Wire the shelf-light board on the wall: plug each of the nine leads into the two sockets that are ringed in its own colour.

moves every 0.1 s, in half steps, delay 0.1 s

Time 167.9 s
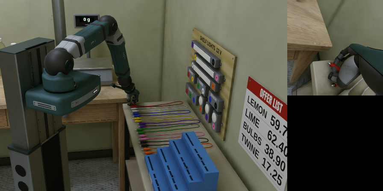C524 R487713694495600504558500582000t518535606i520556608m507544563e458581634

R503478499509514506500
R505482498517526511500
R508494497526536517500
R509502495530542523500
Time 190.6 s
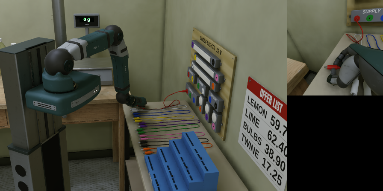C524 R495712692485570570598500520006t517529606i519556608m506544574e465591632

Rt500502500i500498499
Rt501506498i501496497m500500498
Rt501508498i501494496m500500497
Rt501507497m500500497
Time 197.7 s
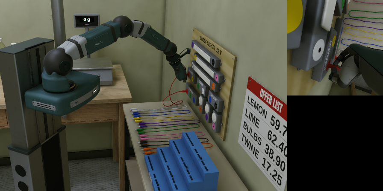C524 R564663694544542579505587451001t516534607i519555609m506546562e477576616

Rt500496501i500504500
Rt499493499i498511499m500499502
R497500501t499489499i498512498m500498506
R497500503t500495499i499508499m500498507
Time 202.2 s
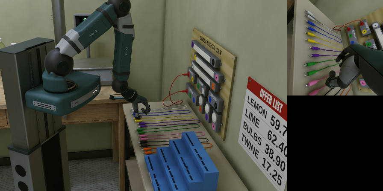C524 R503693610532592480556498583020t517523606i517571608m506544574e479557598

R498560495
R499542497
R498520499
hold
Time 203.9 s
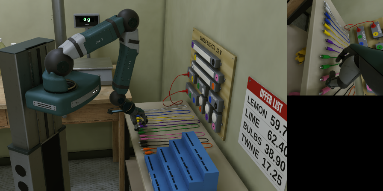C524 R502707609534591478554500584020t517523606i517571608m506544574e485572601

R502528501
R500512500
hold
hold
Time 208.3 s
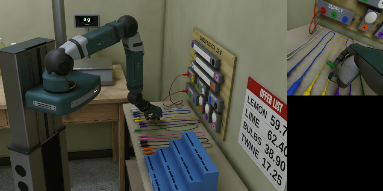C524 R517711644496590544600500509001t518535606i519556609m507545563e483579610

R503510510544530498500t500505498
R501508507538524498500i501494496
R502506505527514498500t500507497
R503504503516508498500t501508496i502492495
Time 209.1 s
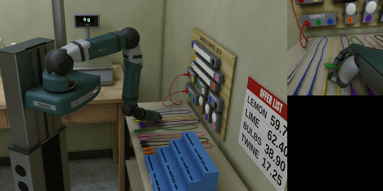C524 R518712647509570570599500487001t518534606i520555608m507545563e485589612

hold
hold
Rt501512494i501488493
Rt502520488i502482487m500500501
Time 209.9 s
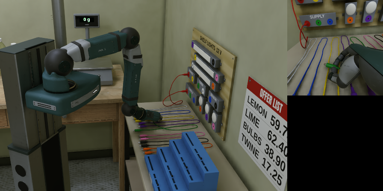C524 R518712647509570570599500487001t518534607i519555609m507545563e485589612

R500500500
R500478500500500500500
R504454501502502501500
R513438512508508512500t503524484
R520440521516518524500t502520487i504480485m500501499
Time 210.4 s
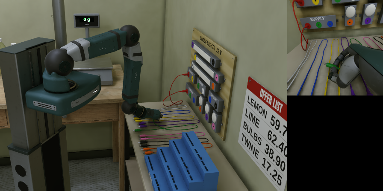C524 R519706648509570571599501486000t518535607i518555609m507545563e483582611

R529454531523526535500t502517491i504484489m500501498
R536472538527534541500t501514492i503486491
R539480542530538544500m499500500
R539480542528540544500t502517490i504484489m500499501
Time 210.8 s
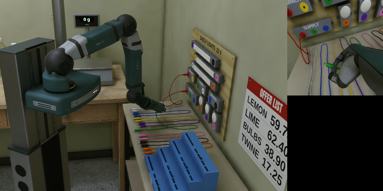C524 R525698655508559580590530469001t518535607i518555609m507546561e480573611

R540478540526542543500t502519489i504482487
R540478540524542542500t503521487i505480485
R540480540524544542500t503523485i505478483m500500501
R541480542522546541500t503525482i506476480
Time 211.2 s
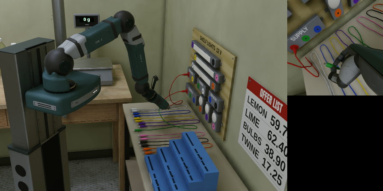C524 R533693664517547587564561454000t518535607i518555609m507545562e478570612

R541478542520548542500
R544478541517548539500
R552484538514546534500
R559494535511540526500
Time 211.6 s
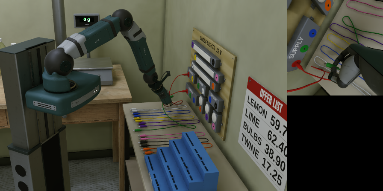C524 R543688673534543584527581448000t518535607i518555609m507545563e477571614

R565502526507526516500
R563508515501514507500
R551508508501506503500t503524484i506477482
R535506503500504500500t502522486i505479484
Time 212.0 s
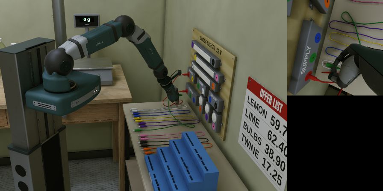C524 R556689678543544579509585448000t518535607i518555609m507545563e480580614

R517502500t502518489i504482487m500501499
Rt501514492i503485490m500501498
R501500498t501513493i503487491m500500499
hold
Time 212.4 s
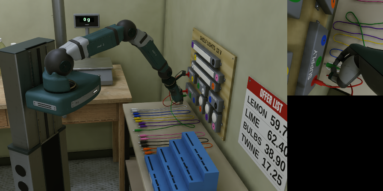C524 R559690678544543579508585448001t518535607i519555609m506546561e481581614

R503500499
R509498499499500502500
R517498500497502503500
R519498501497502503500
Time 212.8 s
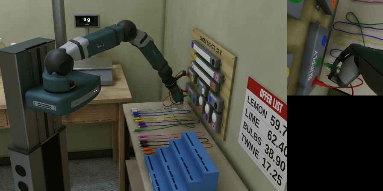C524 R560690678544544578508585448000t518535607i518555609m507545561e482583614

R514500502
R510500502
R510498502
R510500502
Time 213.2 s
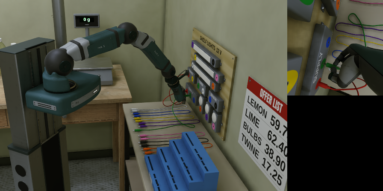C524 R563690679544546578506584447000t518535607i518555609m507545561e482585614

R508500501
R506498500t502515491i503485490m500500501
Rt503518489i504482488
Rt503520488i504480486
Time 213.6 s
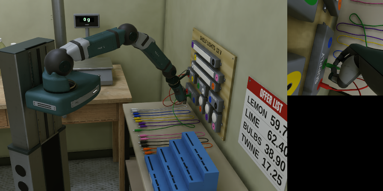C524 R564690679544546577506584447000t517535607i519555609m507545562e483586614

Rt504522485i505479483
Rt504525483i506476481
R504498501t504524483
R506496500t504524484i506477482
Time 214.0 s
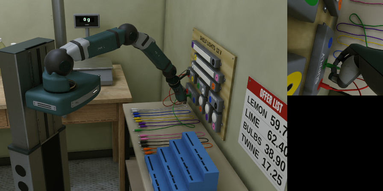C524 R564690679544546577506584447000t517535607i518555609m507545562e483586614

R508496501
R512496503500502500500
R514496503
R516496504
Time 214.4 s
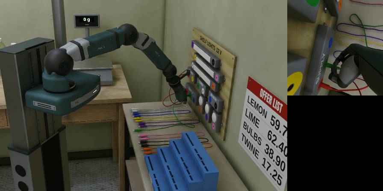C524 R565690679544546577506584446000t517535607i518556609m507545562e483586614

R517496505
R517496505
R516494504
R517496505t504523485i505477482
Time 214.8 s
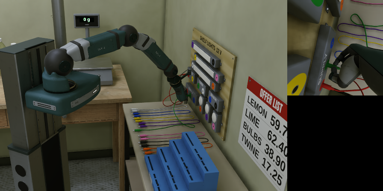C524 R566690679544546577505584446000t517535607i518556610m507545562e483588614

R517496505
R517496505
hold
hold
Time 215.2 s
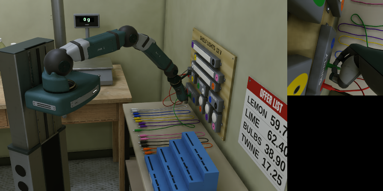C524 R566690679544546577505584446000t515536606i518556610m507545562e483588614

R504498501t503512493i503487492
R494500500t501500500i500499500
R492500499500498500500t500498500i500502500
Rt500496501i500505500
Rt499490499i499513498m500499503
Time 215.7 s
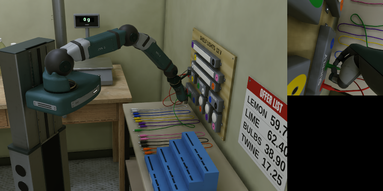C524 R566689679544546577506584446002t516534607i518557610m507545562e483586613

R498500499t500490499m500499506
R497500501t501496500i499507499
Rt502501500i500501500m500500506
R501500498m500500506
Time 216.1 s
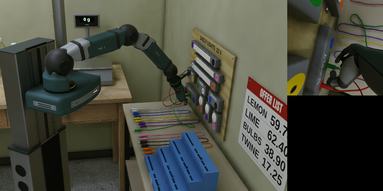C524 R565690679544546577506584446016t516525607i517568608m507544568e483586614

hold
R495494491t500496500i499504500m500499503
R484484481500502500500i499504499
R466472473500500500500m500500501
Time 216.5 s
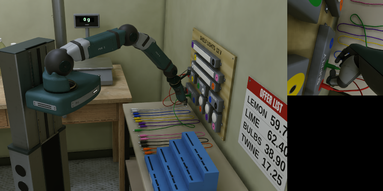C524 R564689678544546577506584446016t517525606i517569608m507544573e482583613

R440462472500498500500
R420462474495486496500
R412468478489468489500
R421482483483454484500
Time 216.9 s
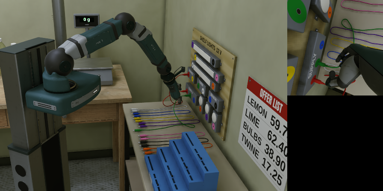C524 R551682672540547579511583445020t517523607i517571607m506544574e477567611

R438494488478446480500
R449504492477444478500
R453508494477442478500
R453508494477442478500
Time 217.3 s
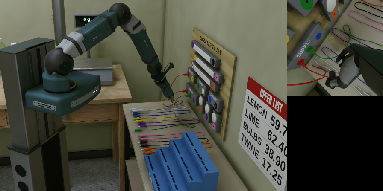C524 R538681670516555582544571444020t517523607i517571607m506544574e474562610

R455506495477442478500
R457506495477442476500
R457508495477444476500
R456508497477444476500
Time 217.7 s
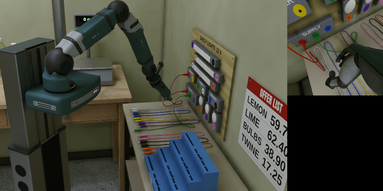C524 R528683668494567574575552459020t517523607i517571607m506544574e472559610

R456506497476444475500
R456506497476442475500
R457506495476444475500
R454506497476444475500
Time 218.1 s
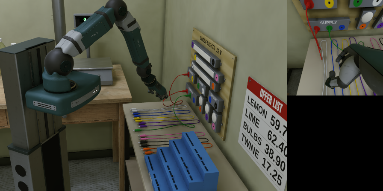C524 R519685666481581556594532487020t517523607i517571607m506544574e470557611

R456506497477444476500
R456506497477444476500
R456506497478444474500
R455506499478442474500
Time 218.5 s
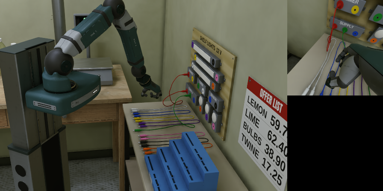C524 R510687664479592533597515522020t517523607i517571607m506544574e467556612

R455506499476444473500
R457506500478444474500
R457506500478444474500
R456514497478444474500
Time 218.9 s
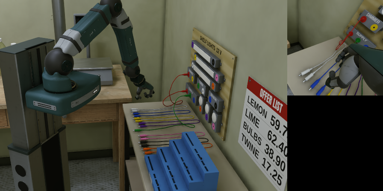C524 R502689663488599511582503557020t517523607i517571607m506544574e463554614

R458524498481446473500
R466544499485458479500
R480564501490474487500
R491568501
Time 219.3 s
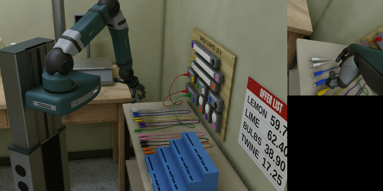C524 R495695662504600497559500581020t517523607i517571607m506544574e463560619

R496552500
R498528499
R498510499
R500502500500500500500
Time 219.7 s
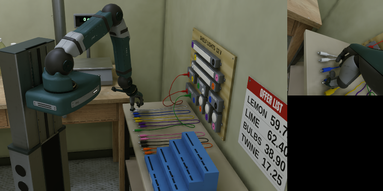C524 R494705662505600496557500582020t517523607i517571607m506544574e465566622

hold
hold
R498514499
R498530499501498498500
R498536499
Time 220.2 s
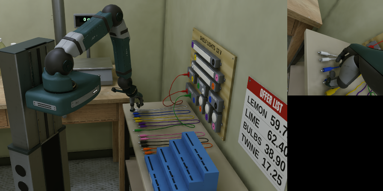C524 R494707662505600496556500583020t517523607i517571607m506544574e466569623

R500530500
R498520499
R500512500
hold
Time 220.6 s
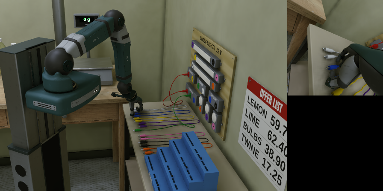C524 R494712662506600496556500583020t517523607i517571607m506544574e467573624

hold
hold
Rt500502500i500498501
Rt500505500i500495501
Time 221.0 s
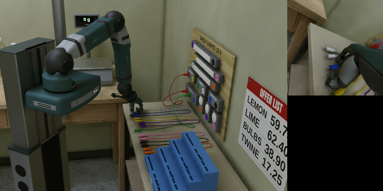C524 R494713662506600496556500583020t517523607i517571607m506544574e467574624

hold
Ri501495500
Ri501494500
Rt500502500i501494500
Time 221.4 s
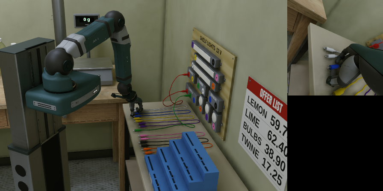C524 R494713662506600496556500583012t517527607i517566608m507544574e467573624

Rt500497500i501494500
Ri501494500
Ri501494500
Ri500494500
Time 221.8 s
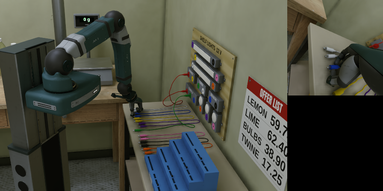C524 R494713662506600496556500583011t517526607i519558608m507544574e467573624

Ri500494499
Rt500502500i500498499
Rt500507498i501495497m500500498
Rt501512496i502492494m500500497
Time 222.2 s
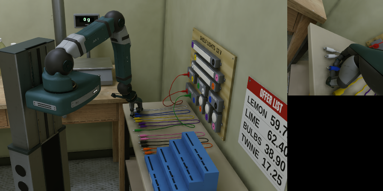C524 R494713662506600496556500583008t517526607i519553608m507544574e467573624

Rt501512495i502490493m500500497
Rt501508496m500500497
Rt501509496i502487492m500500497
Rt500508496m500500497
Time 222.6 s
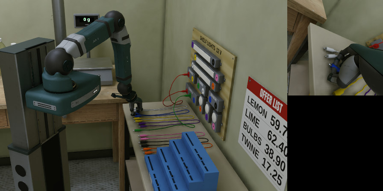C524 R494713662506600496556500583001t518533606i520554608m507544570e467573624

Ri502487492m500500497
hold
Ri503486491m500500497
hold
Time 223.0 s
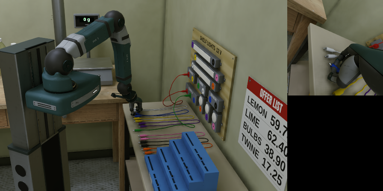C524 R494713662506600496556500583000t519534606i519554609m507544567e467573624

R500484500t500505496i503487492m500500497
R499466502502502501500t499505497
R500458515509510506500t499504497i503488493m500501498
R500464532517522511500
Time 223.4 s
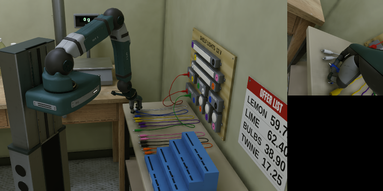C524 R494707663505600498558499581000t519534607i519554609m507544564e466569623

R500480549526532517500
R499494560532538522500
R499502566535540525500
R498502568536540528500
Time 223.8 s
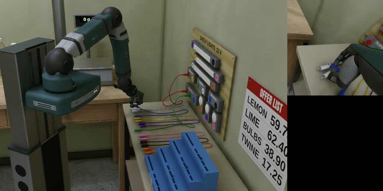C524 R493705676492598520577494563001t519534607i519554609m507545563e464571626

R497502566536538528500
R498502564536536528500
R498508553530530523500t498503497
R500518539523522518500
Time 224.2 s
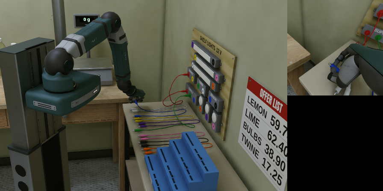C524 R492705689482588545591498540001t519534607i519554609m507545563e462577630

R499528523517514511500
R500534511514510508500
R501530503519514506500
R502522501527518507500
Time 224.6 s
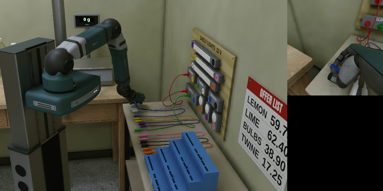C524 R492711693482580557595500531001t518533607i519553609m507545563e463586632

R501516496525516508500
R501510496517510505500
Ri503489492
R501506498504502501500
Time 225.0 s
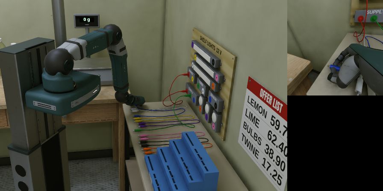C524 R493712694484571568597500523001t518533607i519553609m507545563e463591633

hold
R499504497500500500500
Rt498506496i503486490
Rt499514491i505480484m500500501
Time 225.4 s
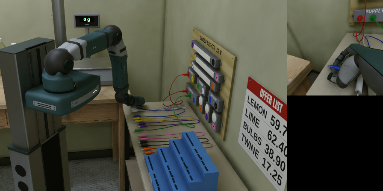C524 R493712693484571569597500523002t518533607i519553609m507545563e463591633

Rt500520487i506476478
Rt500521486
R500502500m500500499
hold
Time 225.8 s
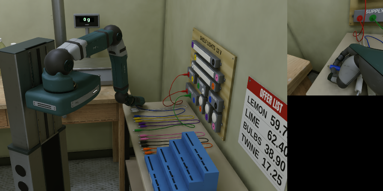C524 R493712693484571569597500523001t518533607i519553609m507545564e463592633

hold
R500500500
hold
hold
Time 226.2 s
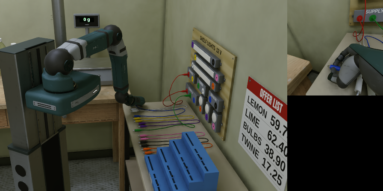C524 R493712693484571569597500523001t518533608i519554609m507545563e464591633

hold
R500500500
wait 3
Rt500517491i505480484
Rt500506497i502492495
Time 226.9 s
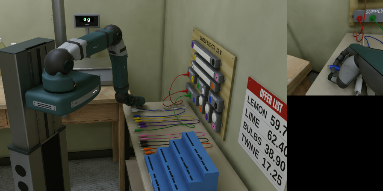C524 R493712693484571569597500523001t518533608i519554609m507545563e464591633

Rt500499500i500501500
Rt500496500i499503500
Rt500494500i499505500
Rt499490500i498513498m500499505
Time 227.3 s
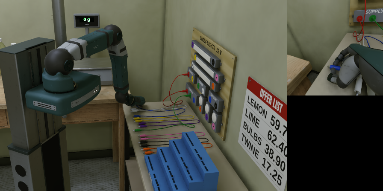C524 R493712693484571568597500523006t518530608i519556609m507545563e464591633

Rt499494500i498511498m500499506
Rt499497499i499506499m500500506
Rm500500504
Rt499501498m499500504
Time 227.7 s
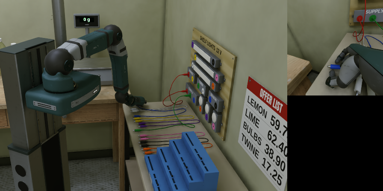C524 R493712693484571569597500523016t517524607i517566608m507544569e464591633

Rt500504499i500499500m499500505
Rt500505500m499500506
Rm500501507
Rm500501507
